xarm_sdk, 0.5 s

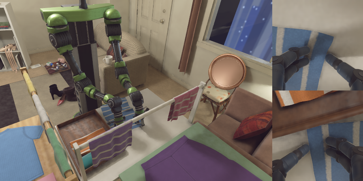R 676 -102 18, -3 0 -100, -98 18 3, 29, tips 0 -24 145, 12 23 147, -12 22 146. L 703 60 17, -4 1 -100, 100 -8 -4, 28, tips 0 23 145, 12 -22 147, -12 -23 146. Base. Camera 1385 -536 1004, -63 50 -59, 60 80 5
right.set_servo_cartesian([675.7, -102.0, 17.7, 178.0, -0.1, -100.1])
right.set_gripper_position(195)
right.move_thumb(0.0, -23.5, 145.5)
right.move_index(11.5, 22.7, 146.7)
right.move_middle(-11.5, 22.1, 146.4)
left.set_servo_cartesian([702.5, 60.3, 17.2, -177.9, -0.1, 85.6])
left.set_gripper_position(190)
left.move_thumb(0.0, 22.9, 145.0)
left.move_index(11.5, -22.3, 146.6)
left.move_middle(-11.5, -22.6, 146.2)
base.move(0.0, 0.0, 0.0)

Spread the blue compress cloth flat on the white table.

right.set_servo_cartesian([675.1, -101.3, 15.4, 178.0, 0.0, -100.1])
right.set_gripper_position(132)
right.move_thumb(0.0, -18.5, 145.4)
right.move_index(11.5, 17.7, 146.7)
right.move_middle(-11.5, 17.1, 146.4)
left.set_servo_cartesian([702.2, 59.9, 14.7, -177.9, -0.2, 85.6])
left.set_gripper_position(135)
left.move_thumb(0.0, 18.3, 145.1)
left.move_index(11.5, -17.3, 146.6)
left.move_middle(-11.5, -18.6, 146.2)
base.move(-0.2, 0.0, 0.0)
